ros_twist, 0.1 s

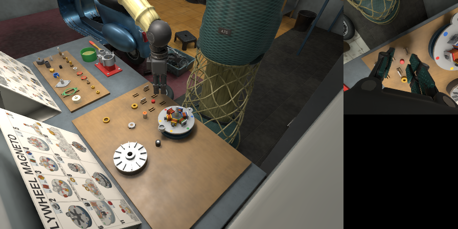R 539 -142 94, 0 1 -100, 89 46 1, 40. Base. Camera 1115 207 655, -60 -30 -74, -48 88 3

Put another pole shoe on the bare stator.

twist: {linear: {x: -0.048, y: -0.169, z: -0.029}, angular: {x: -0.02, y: 0.01, z: -1.79}}
gripper: {position: 0.040}
cmd_vel: {linear: {x: 0.000, y: 0.000}, angular: {z: 0.00}}
